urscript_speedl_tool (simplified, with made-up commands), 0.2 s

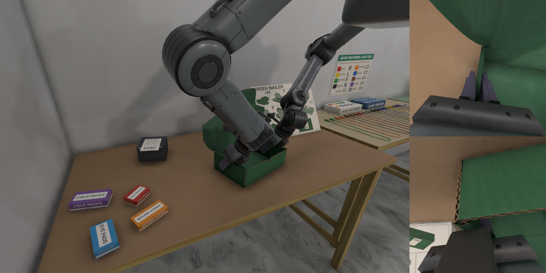R 270 426 795, -32 84 43, -78 2 -62, 13. L 72 414 648, -43 82 39, 78 11 62, 15. Base. Camera 461, -1 41 91, 100 1 0

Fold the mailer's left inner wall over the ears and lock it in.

right: speedl(in_tool([0.000, 0.000, 0.000, 0.00, 0.00, 0.00]), a=5)
right: rq_move(255)
left: speedl(in_tool([-0.005, -0.003, 0.012, -0.12, 0.00, -0.09]), a=5)
left: rq_move(219)
set_base([0.000, 0.000, 0.00])
